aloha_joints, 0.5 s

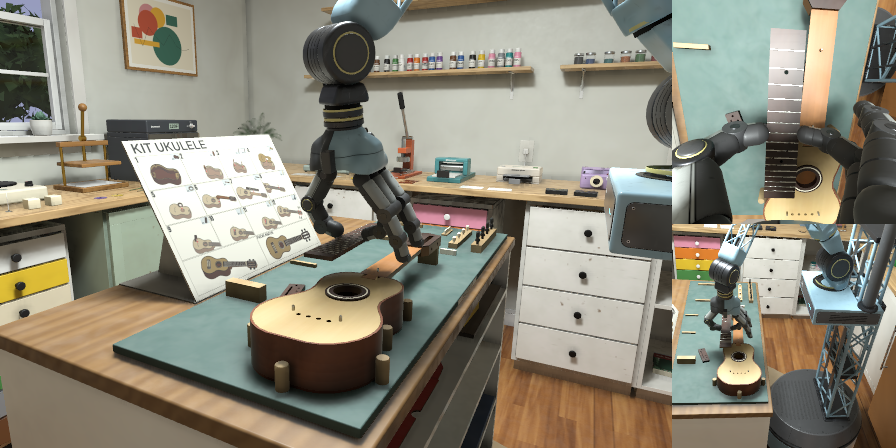R joints -11 29 23 119 -26 44 -127, 519 243 121, -3 -16 -99, -100 0 3, 33, tips 0 -30 158, 30 95 176, 0 26 160, -30 95 176. Torso joints 541. Base. Camera 197 908 307, 46 -86 -22, -88 -47 1
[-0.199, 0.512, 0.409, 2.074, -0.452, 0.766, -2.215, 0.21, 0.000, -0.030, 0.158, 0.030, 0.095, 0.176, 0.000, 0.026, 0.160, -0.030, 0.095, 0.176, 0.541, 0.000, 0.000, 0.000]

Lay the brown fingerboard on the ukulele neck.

[-0.185, 0.476, 0.394, 2.238, -0.489, 0.625, -2.181, 0.12, 0.000, -0.022, 0.155, 0.030, 0.095, 0.176, 0.000, 0.013, 0.155, -0.030, 0.095, 0.176, 0.542, 0.000, 0.000, 0.000]
